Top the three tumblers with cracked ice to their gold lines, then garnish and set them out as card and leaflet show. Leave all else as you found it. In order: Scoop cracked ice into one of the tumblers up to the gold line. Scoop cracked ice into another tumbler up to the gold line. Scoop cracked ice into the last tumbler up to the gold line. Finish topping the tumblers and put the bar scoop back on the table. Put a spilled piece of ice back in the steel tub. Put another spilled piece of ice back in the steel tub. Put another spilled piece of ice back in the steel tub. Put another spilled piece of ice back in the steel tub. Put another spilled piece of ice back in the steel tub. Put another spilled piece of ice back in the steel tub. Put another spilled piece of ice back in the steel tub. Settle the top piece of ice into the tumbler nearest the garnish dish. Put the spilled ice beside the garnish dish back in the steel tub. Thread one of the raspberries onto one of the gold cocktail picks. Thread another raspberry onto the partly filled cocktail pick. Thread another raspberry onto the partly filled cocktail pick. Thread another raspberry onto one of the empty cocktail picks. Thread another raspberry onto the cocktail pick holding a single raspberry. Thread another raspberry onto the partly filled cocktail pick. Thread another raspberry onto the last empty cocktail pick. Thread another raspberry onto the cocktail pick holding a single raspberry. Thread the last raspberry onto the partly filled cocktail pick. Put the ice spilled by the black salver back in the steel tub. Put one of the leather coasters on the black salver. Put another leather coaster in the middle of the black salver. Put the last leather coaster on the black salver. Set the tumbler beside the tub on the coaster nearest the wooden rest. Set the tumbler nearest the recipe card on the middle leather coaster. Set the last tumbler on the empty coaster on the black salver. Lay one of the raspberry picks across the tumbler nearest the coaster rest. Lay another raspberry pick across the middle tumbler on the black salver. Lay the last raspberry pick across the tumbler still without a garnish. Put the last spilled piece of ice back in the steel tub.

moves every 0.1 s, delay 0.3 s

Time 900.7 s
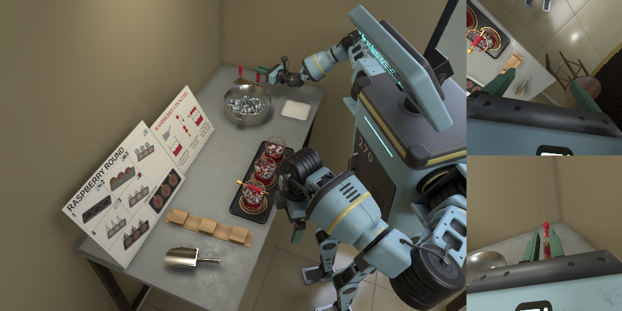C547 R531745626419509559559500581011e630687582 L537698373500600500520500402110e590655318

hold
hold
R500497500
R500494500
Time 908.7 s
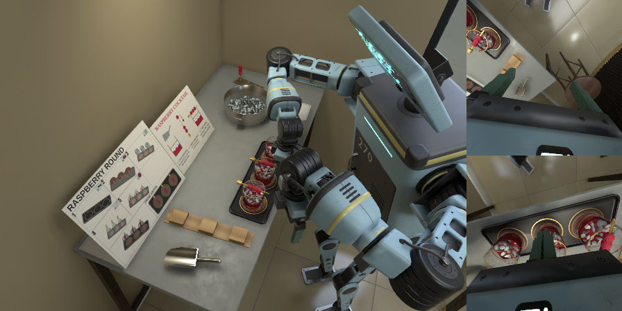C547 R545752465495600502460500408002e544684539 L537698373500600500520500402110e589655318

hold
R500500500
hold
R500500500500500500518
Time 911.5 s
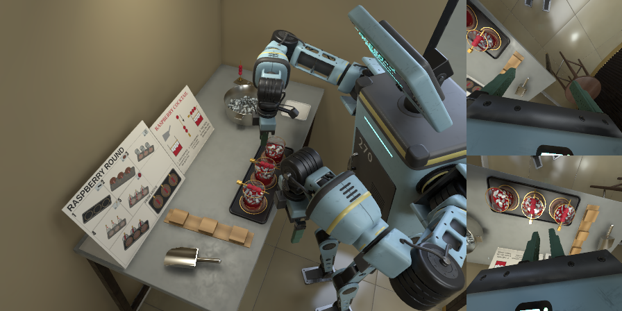C547 R525710461499600500506500400020e544664535 L537699373500600500520500402110e590655318

R495492499
hold
hold
B500500499
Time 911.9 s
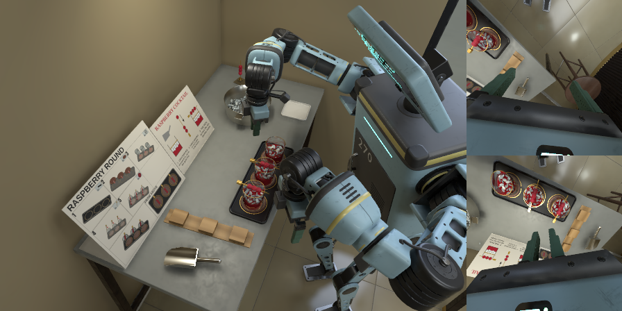C547 R518699460500600499521499402020e543660531 L537698373500600500520500402110e589655318

B498497490
B495491473
B492485456
R500500505500500500500 B490481444
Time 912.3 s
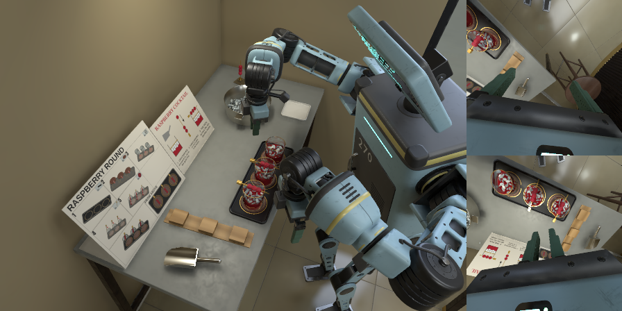C547 R518699460500600500520500402020e543660531 L536698374500600500520500402110e589655318

B489480440
B489481443
B491485453
B494490469
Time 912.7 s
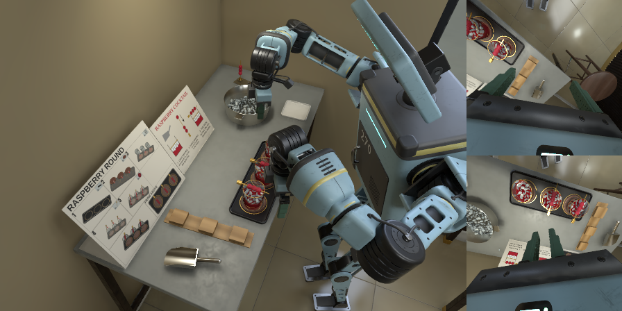C547 R524699485500600500506500400020e557660547 L531698396500600500505500400110e577655330

B498496487
R499500497
hold
hold
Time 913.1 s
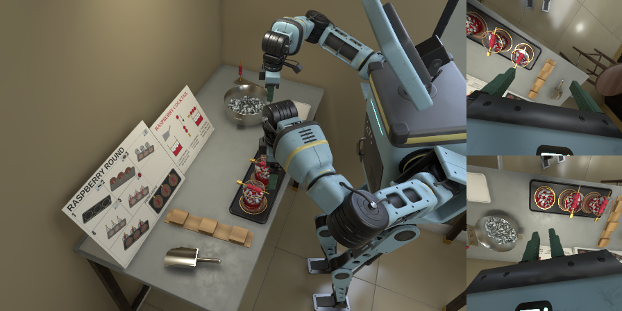C547 R534699505500600500494500400020e576660565 L529698416500600500493500400110e565655348

hold
hold
hold
hold
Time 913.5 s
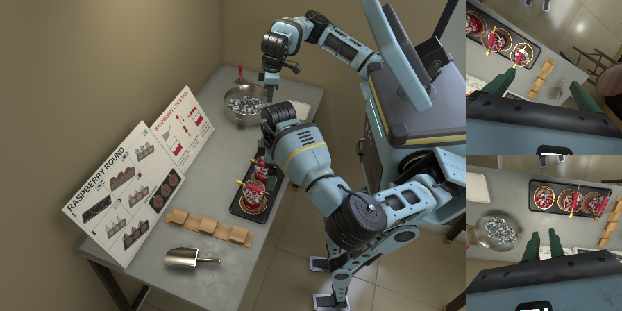C547 R533699503500600500494500400020e576660565 L528699415500600500493500400110e564655348

R501505502500503499500
R504511505500506498500
R506518509499510496500
R507523512499514494500
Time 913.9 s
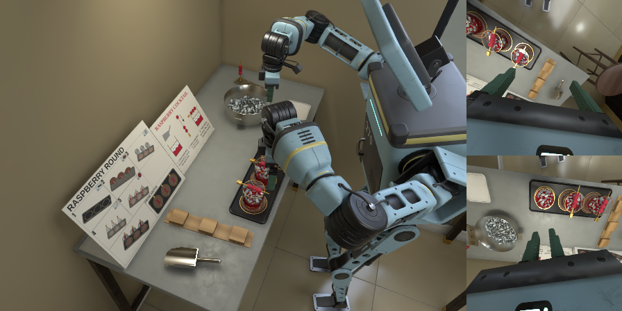C547 R533699504500600500493500400020e576660565 L528698415500600500493500400110e564655348

R508524513498516494500
R508523513498517494500
R507520514498517493500
R506518514497517493500
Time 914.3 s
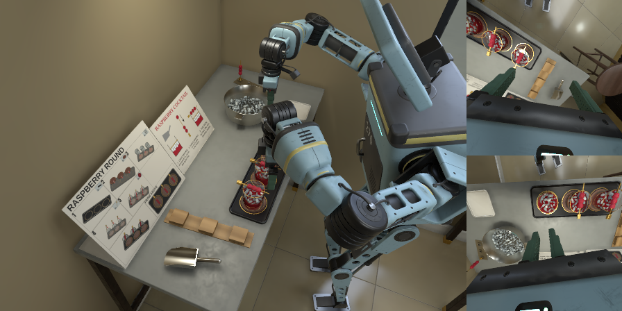C547 R536707508507600498476500403020e578664568 L528698415500600500493500400110e564655348

R504515513496518494500
R503513512496518494500
R503511512496517494500
R502510512496517495500e512505511
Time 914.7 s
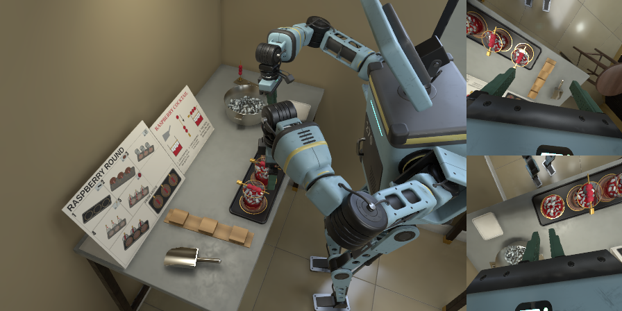C547 R539716514516598491451500413020e582669574 L528698415500600500493500400110e564655348

R499509512495517496500e513503511
R498507511495517495500e512506510
R498506511495517495500e511507509
R496506511494517496500
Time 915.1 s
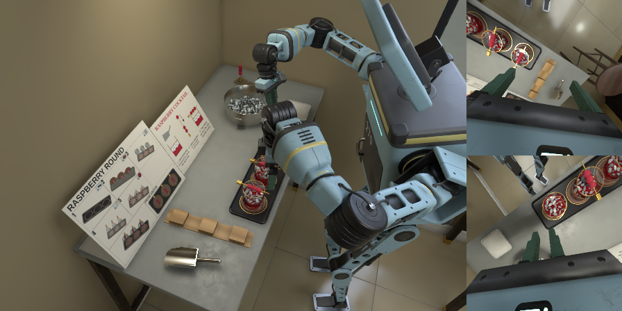C547 R540721519520596480430500429020e587673579 L528698415500600500493500400110e564655348

R494505511494517497500
R493504511494518497500
R492504511493518498500
R491504511493517498500
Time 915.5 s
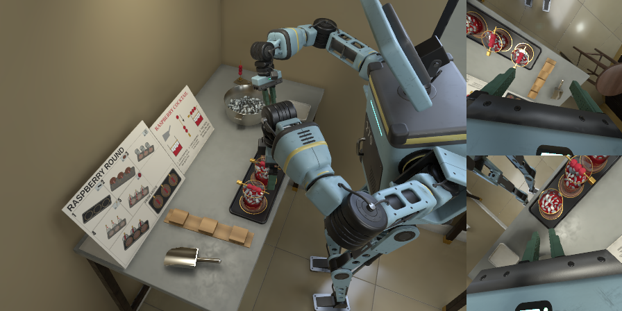C547 R539723524520593468415500447020e592676584 L528698415500600500493500400110e564655348

R490503512494517498500
R488502512493517499500
R487502513493517499500
R486502514493518499500
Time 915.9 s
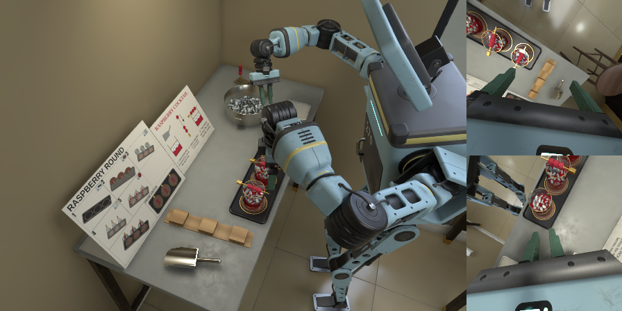C547 R535725530512588453403500475020e597679587 L528698415500600500493500400110e564655348

R485502515493518500500
R485501516493517501500
R484501516493517501500
R483501517493517502500
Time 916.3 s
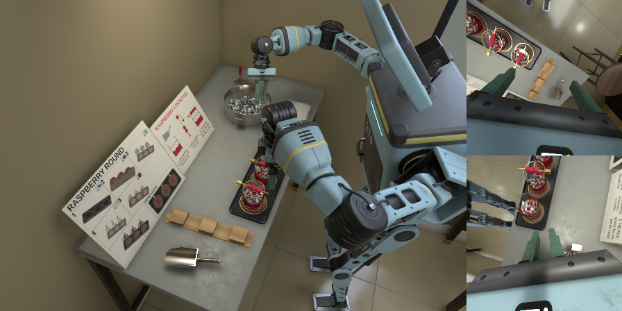C547 R529726536499582443400500502020e602681590 L528698415500600500493500400110e564655348

R482501519493518502500
R482501520494518502500e510500504
R482501521494517503500e510500504
R482501523494517504500e510502504
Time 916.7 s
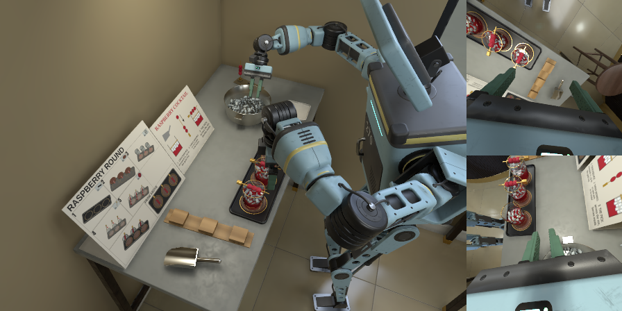C547 R522727542484576437403500525020e606683592 L528698415500600500493500400110e564655348

R482502524494518504500
R482501525494518504500
R483502526494517504500
R483502527495517505500
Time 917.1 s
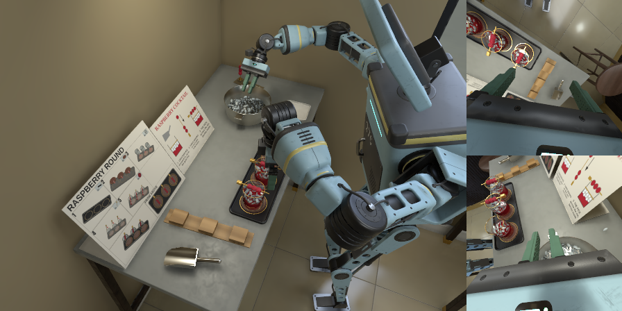C547 R513728553461568438415500553020e610684594 L528699415500600500493500400110e564655348

R484502529495518505500
R485502530496518506500
R486503531496518506500
R487503532496518506500
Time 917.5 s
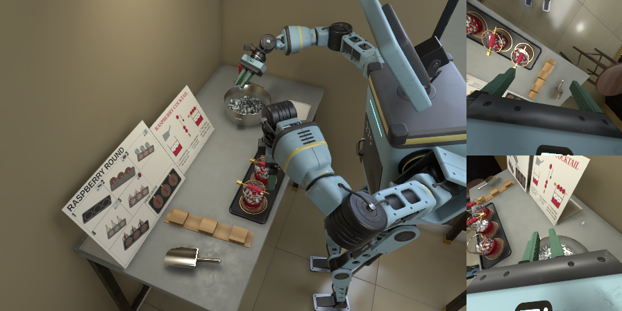C547 R506728565441559445432500573020e614685595 L528698415500600500493500400110e564655348

R489503534497518506500
R490504534497517506500
R492504534498517507500
R494505535498518507500
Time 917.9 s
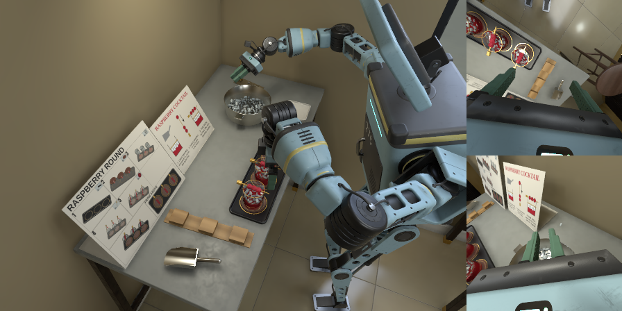C547 R500729579423550461454500589020e617687596 L528698415500600500493500400110e564655348

R497505535498518507500
R499505535499518507500
R501506535500518507500
R503507535500517507500
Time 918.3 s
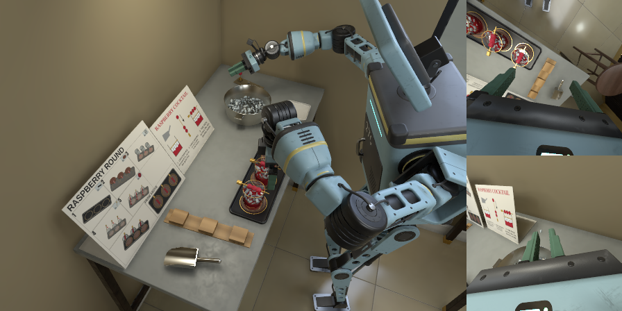C547 R497731594411541481479500598020e619689596 L528698415500600500493500400110e564655348

R506508534500517507500
R509508533501518506500
R512507532501518507500
R514508531502518507500
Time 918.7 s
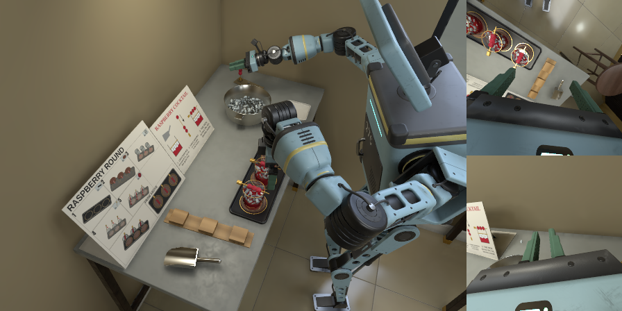C547 R498734610405530506506500600020e621691596 L528698415500600500493500400110e564655348

R518511530502518506500
R520510529502518506500
R522510526503517506500
R522510522503516505500
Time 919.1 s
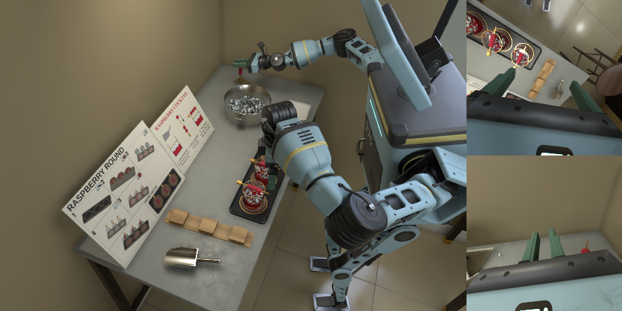C547 R503737624407520532533500595020e623693596 L528698415500600500493500400110e564655348

R517507516503512504500
R511505510502507502500
R505502506501504501500
hold
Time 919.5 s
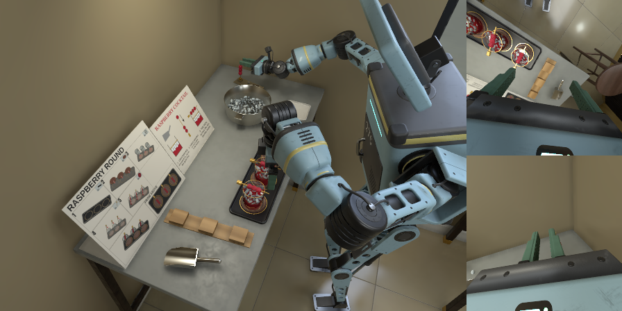C547 R513741634417511554554500584020e624696596 L528698415500600500493500400110e564655348

hold
hold
R499503502
R497506504
R495508506
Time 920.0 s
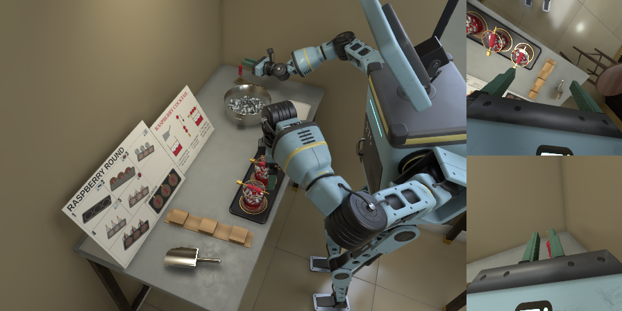C547 R515742637419509558559499581020e624697596 L528698415500600500493500400110e564655348

R493507508
R492505508
R491502507
R492500505
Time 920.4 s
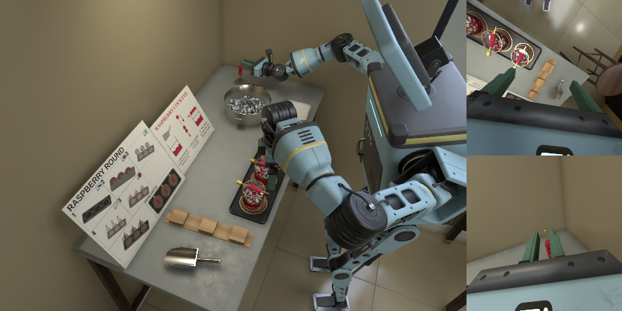C547 R513744639419509558559499581020e622698595 L528698415500600500493500400110e564655348

R495500503
R498500502
hold
hold
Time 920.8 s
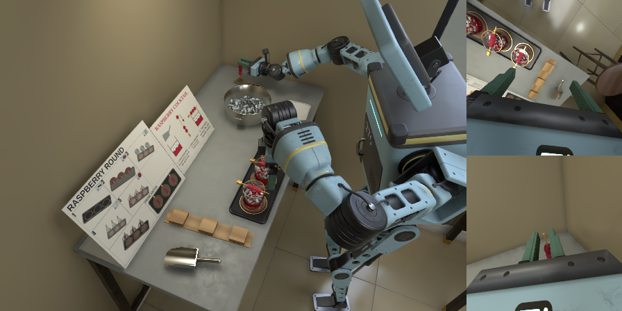C547 R509745641419509558559499581020e618701594 L528698415500600500493500400110e564655348

R500500500500500500480
hold
hold
hold
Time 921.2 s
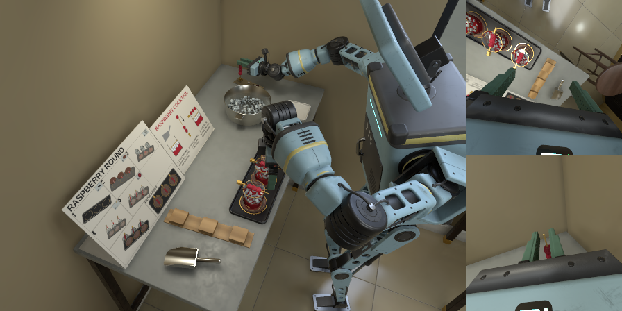C547 R509745642419509558559500581020e618701593 L528698415500600500493500400110e564655348

hold
hold
R500497499
R500494499
R500491500
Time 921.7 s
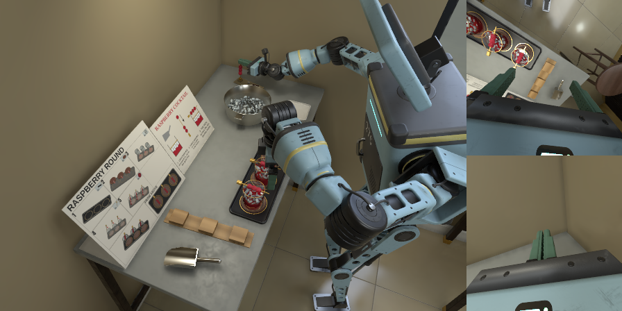C547 R509745642419509558559499581002e618701593 L528698415500600500493500400110e564655348

R500489500
R500490500
R500493500
hold
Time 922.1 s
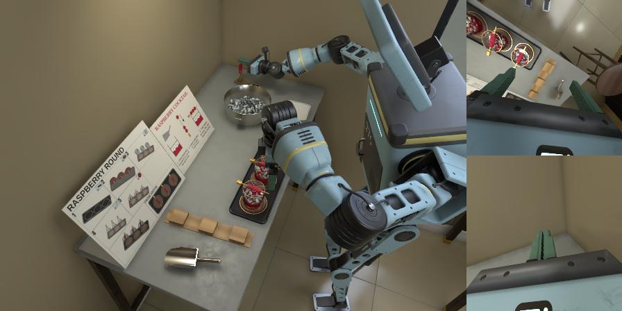C547 R509742642419509558559499581002e618700594 L528698415500600500493500400110e564655348

R500499500
hold
hold
R500496501
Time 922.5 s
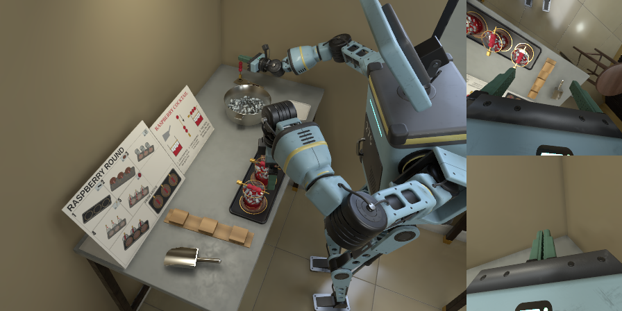C547 R509740642419509558559500581002e619699595 L528698415500600500493500400110e564655348

R499491501499502499500
R499485502497506498500
R498480503496510496500
R498479503495514495500
R498480501494516494500
R499481498494516494500
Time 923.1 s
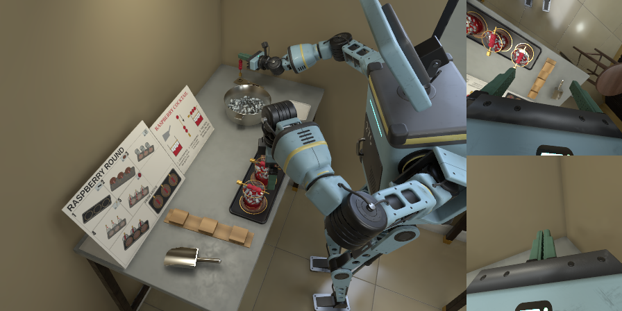C547 R509737642421510560561500579002e620697595 L528698415500600500493500400110e564655348

R500481496494516494500
R501482492493516495500
R502484486492516496500
R504487482492517496500
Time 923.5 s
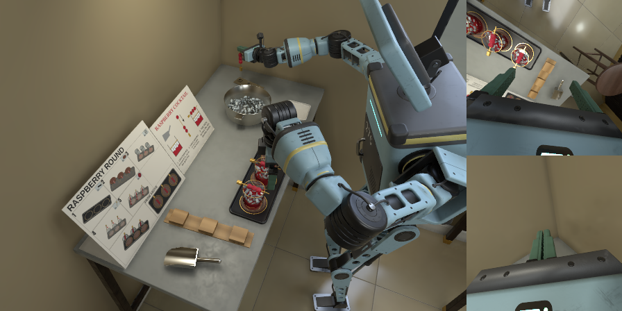C547 R508728643437521575576500565002e615694594 L528698415500600500493500400110e564655348

R505490480492517496500
R506493479492517497500
R507496477492517497500
R509498475492517498500
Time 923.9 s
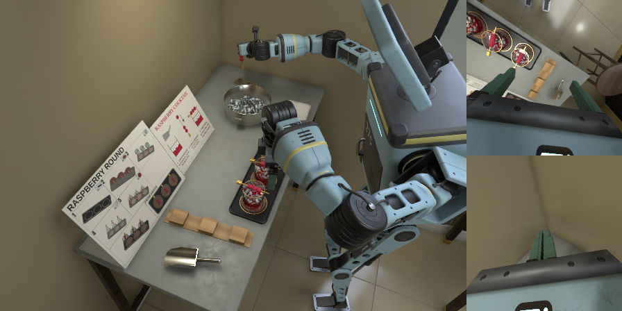C547 R510720637462536585591500541002e607692592 L528698415500600500493500400110e564655348

R509499475492517499500
R509501475492517499500
R509503474492517499500
R510504473492516500500
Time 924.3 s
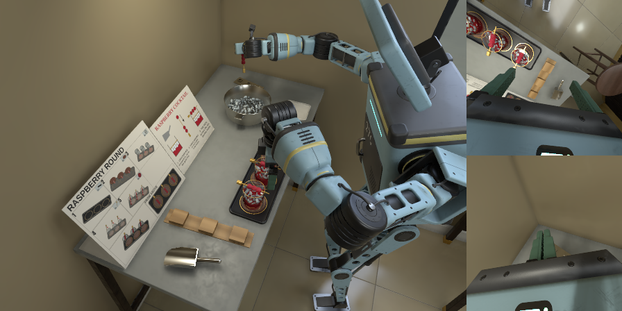C547 R513718627485548587599500517002e597692587 L528698415500600500493500400110e564655348

R510504473491516501500
R509505474492516502500e487496489
R508505475493515502500e489483493
R509505474492514502500e491470496
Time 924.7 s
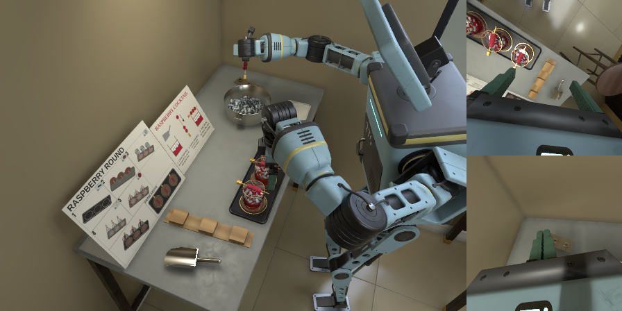C547 R517719615507558581600500491002e589692581 L528698415500600500493500400110e564655348

R510506473491516502500e492468495
R511504472492517503500e493473494
R511507470492517503500e495480495
R510507468492517504500e497485496
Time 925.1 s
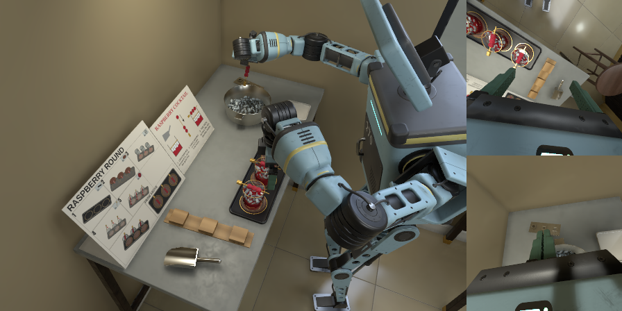C547 R521722604522568570595501469002e584686578 L528699415500600500493500400110e564655348

R510507468492517505500e498490498
R510506468492516505500e501492500
R510508467492516505500e502492500
R510508467493517506500e503491501
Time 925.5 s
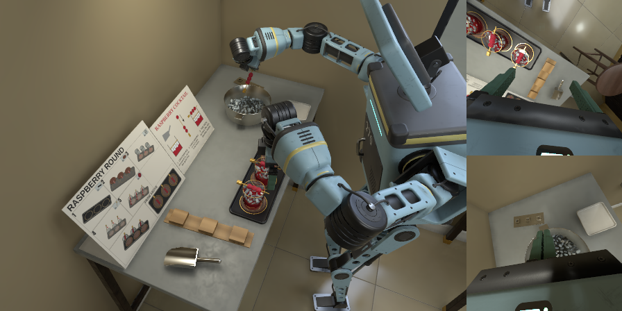C547 R525724592533575557586501449002e582676576 L528699415500600500493500400110e564655348

R509508466494517507500e504489502
R510509466494517507500e505491504
R510509465494517507500e507496506
R510508465494516507500
